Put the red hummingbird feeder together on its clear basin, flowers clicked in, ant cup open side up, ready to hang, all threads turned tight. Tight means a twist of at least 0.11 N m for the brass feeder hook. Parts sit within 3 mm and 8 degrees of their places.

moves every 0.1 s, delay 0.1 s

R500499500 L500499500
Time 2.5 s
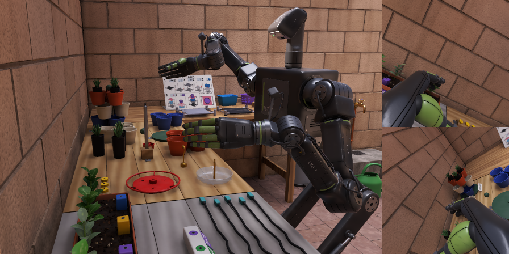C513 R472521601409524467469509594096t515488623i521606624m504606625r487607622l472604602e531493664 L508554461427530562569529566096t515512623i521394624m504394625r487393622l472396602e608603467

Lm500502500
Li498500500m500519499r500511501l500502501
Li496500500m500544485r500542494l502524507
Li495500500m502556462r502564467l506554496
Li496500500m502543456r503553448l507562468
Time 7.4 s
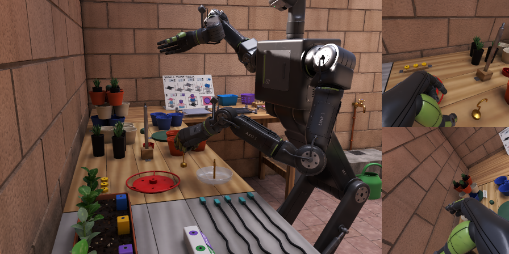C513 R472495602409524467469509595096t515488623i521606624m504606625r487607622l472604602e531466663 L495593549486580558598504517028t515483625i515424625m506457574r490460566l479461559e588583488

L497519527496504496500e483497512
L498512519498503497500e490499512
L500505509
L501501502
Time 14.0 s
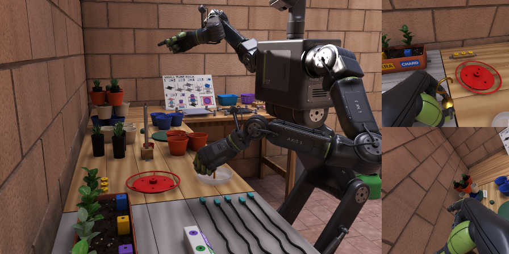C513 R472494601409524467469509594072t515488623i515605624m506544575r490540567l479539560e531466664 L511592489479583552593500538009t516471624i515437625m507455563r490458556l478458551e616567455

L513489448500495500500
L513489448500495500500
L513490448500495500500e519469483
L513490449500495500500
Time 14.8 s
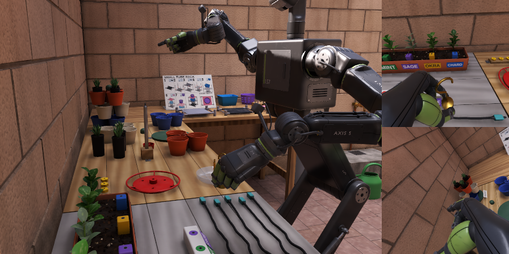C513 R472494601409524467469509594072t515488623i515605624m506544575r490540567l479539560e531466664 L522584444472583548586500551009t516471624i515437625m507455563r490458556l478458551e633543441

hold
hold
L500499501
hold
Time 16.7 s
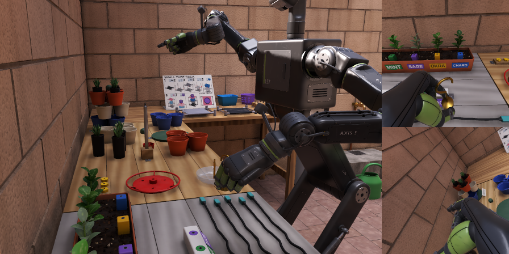C513 R471496602409524467469513594072t515488623i515605624m506544575r490540567l479539560e531467664 L522584442472583548586500551009t516471624i515437625m507455563r490458556l478458551e633542440

R496520508486502491500e504510511
R497525508482502489500e506512513
R497529508478503487500e508514515
R499532506475504485500e508517516
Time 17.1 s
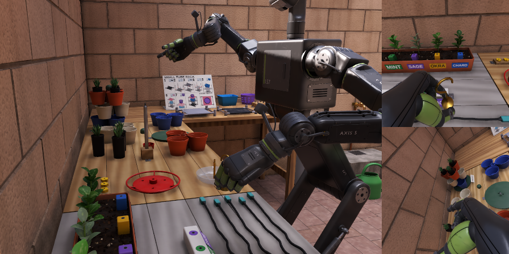C513 R470505604412530464475536590072t515488623i515605624m506544575r490540567l479539560e533471669 L522584442472583548586500551009t516471624i515437625m507455563r490458556l478458551e633542440

R501535503471505484500e507520516
R503536498467506483500e507523517 L501498501
R504536493463508481500e507527518
R506535488459509479500e507530516
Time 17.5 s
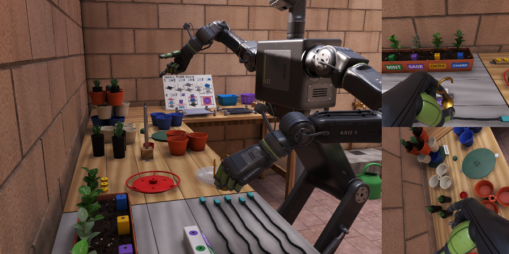C513 R470523604417533456498579561072t515488623i515605624m506544575r490540567l479539560e537483678 L522584442472583548586500551009t516471624i515437625m507455563r490458556l478458551e633542440

R508531482456511477500e506533515
R509525475453512476500e504537513
R508519470450514474500e503540511
R506512467448515472500e501542507
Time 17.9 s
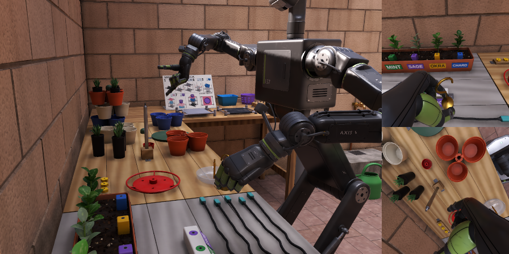C513 R473535596419530450531595505072t515488623i515605624m506544575r490540567l479539560e538494682 L522584442472583548586500551009t516471624i515437625m507455563r490458556l478458551e633542440

R503505465447516470500e498543504
R499498465447517467500
R494493466446518464500e493544496
R489491469447518462500e491545492
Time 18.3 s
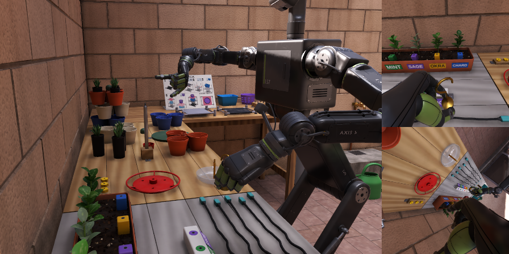C513 R474538581418527449558547433072t515488623i515605624m506544575r490540567l479539560e538512684 L522584442472583548586500551009t516471624i515437625m507455563r490458556l478458551e633542440

R484492471448517460500e488545487
R480495474450517459500e485542482
R477501476453516457500e483539478
R477509476455515456500e482537474
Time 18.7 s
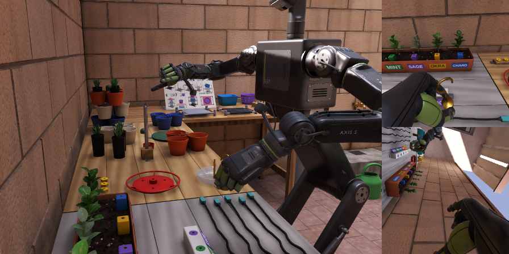C513 R467535567425538446528443422072t515488623i515605624m506544575r490540567l479539560e531534676 L522584442472583548586500551009t516471624i515437625m507455563r490458556l478458551e633542440

R477519476460516456500e481534471
R481527474464515456500e480530468
R486535471469515457500e479525466
R492541469474515458500e478520464
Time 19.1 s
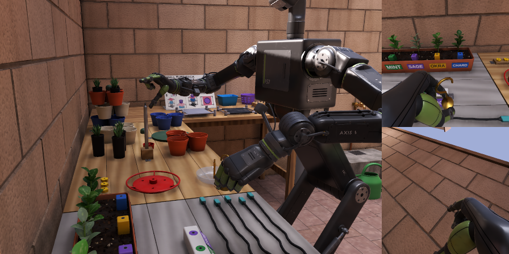C513 R459543556440548437470413462072t515488623i515605624m506544575r490540567l479539560e524545666 L522584442472583548586500551009t516471624i515437625m507455563r490458556l478458551e633542440

R499546468479514460500e479515463
R506547469483515463500e480511462
R510543472488515466500e480507462
R513537477492515470500e481503464
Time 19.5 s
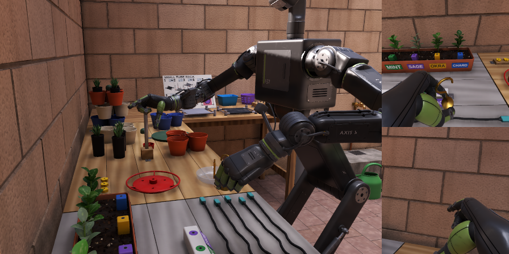C513 R459566540460559430415447504072t515488623i515605624m506544575r490540567l479539560e513552646 L522584442472583548586500551009t516471624i515437625m507455563r490458556l478458551e633542440

R513530482494516475500e483499466
R512522487496517479500e484496468
R512516492498516482500e486494470
R511512496499515485500e488493474
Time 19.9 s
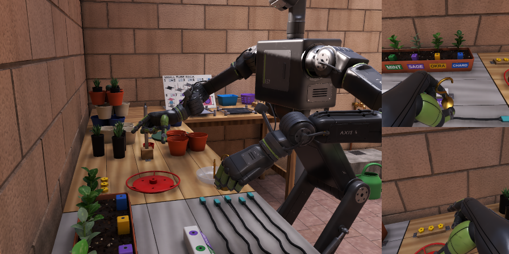C513 R465578532466567433406482529072t515488623i515605624m506544575r490540567l479539560e507551632 L522584442472583548586500551009t516471624i515437625m507455563r490458556l478458551e633542440

R510508498500515489500e489492476
R510506500501514491500e490492477
R510503501501512493500e492492480
R509502502502510494500e493493483
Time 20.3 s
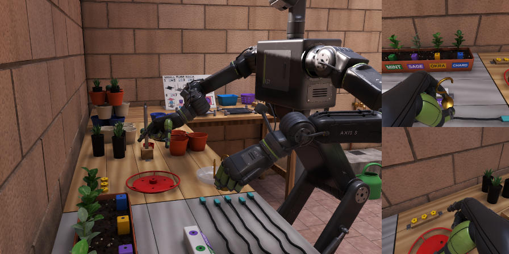C513 R469582532464572441413496549072t515488623i515605624m506544575r490540567l479539560e503548623 L522584442472583548586500551009t516471624i515437625m507455563r490458556l478458551e633542440

R507501503502509496500e495494485
R506500504502508497500e496494488
R505499503501506498500e497495490
R504500502501504499500e498497493
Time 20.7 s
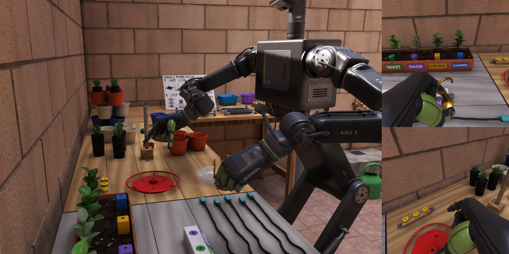C513 R471583533461576447419500559072t515488623i515605624m506544575r490540567l479539560e501546618 L522584442472583548586500551009t516471624i515437625m507455563r490458556l478458551e633542440

hold
hold
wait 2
R501498502
hold
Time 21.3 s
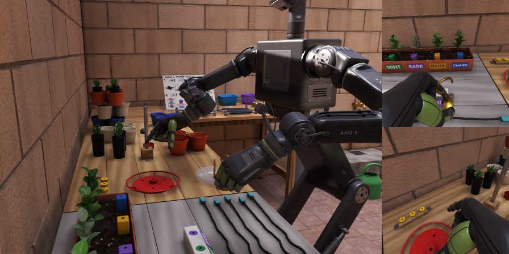C513 R472584533460576449421500562072t515488623i515605624m506544575r490540567l479539560e501545617 L522584442472583548586500551009t516471624i515437625m507455563r490458556l478458551e633542440

R501498502
hold
hold
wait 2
R500507502t500511502i500483502
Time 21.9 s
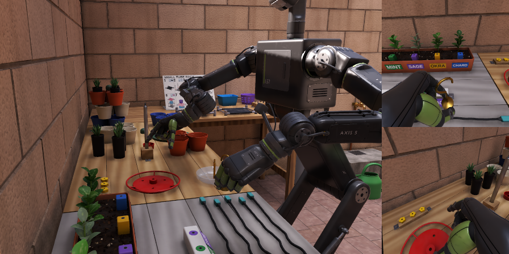C513 R472583533460576449421500562072t515488623i515605624m506544575r490540567l479539560e501545617 L522584442472583548586500551009t516471624i515437625m507455563r490458556l478458551e633542440

R500516502
R501524502t500512501i500485501
R501528501500500500500t500510500i500490500e505510497
R501526501t500509500i500489500
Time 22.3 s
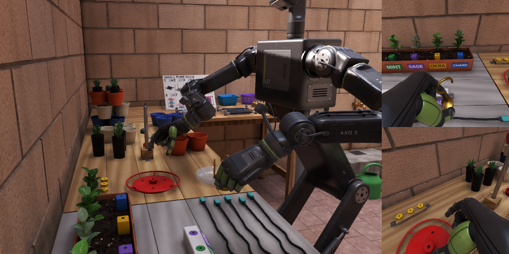C513 R472593534460577449421500562049t515501625i515587626m506544575r490540567l479539560e503549617 L522584442472583548586500551009t516471624i515437625m507455563r490458556l478458551e633542440

R500518501t500510500i500496500
R501509501t500510500i500496500
Rt500501500i500499500
Rt500506500i501488499m500500499r500500498l500500499
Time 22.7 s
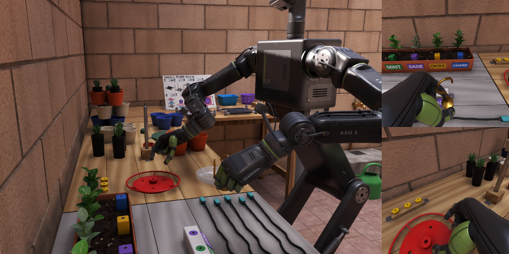C513 R472598533460577449421500562036t515512625i515581626m506544575r490540567l479539560e504551617 L522584442472583548586500551009t516471624i515437625m507455563r490458556l478458551e633542440

Rt500502500i500498500m500500499r500500499l500499500
Rm500499500
R500501499t500502499m500500501r500500501l500500501
R499506495e505510494 Lt502482495i503519493r499499500
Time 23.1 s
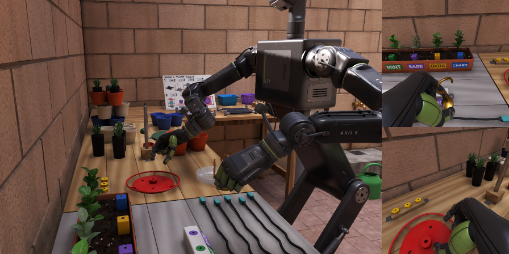C513 R472598533460577449421500562031t515514625i515577626m506543574r490540566l479539559e504551617 L522584442472583548586500551009t516471624i515437625m507455563r490458556l478458551e633542440

R498513489e509515489
R497519484
R496521482
R495521485
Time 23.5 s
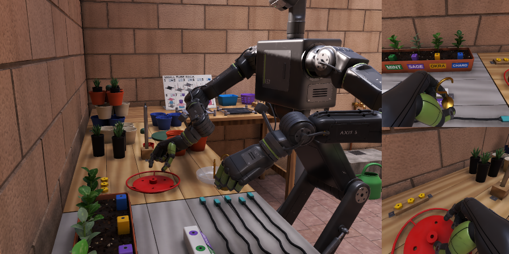C513 R471605527460577449421500562030t515515624i515578626m506544575r490540566l479539560e507556612 L522584442472583548586500551010t517471624i515437625m507455563r490457556l478458551e633542440

R495517489
R496512493
R497507497
hold
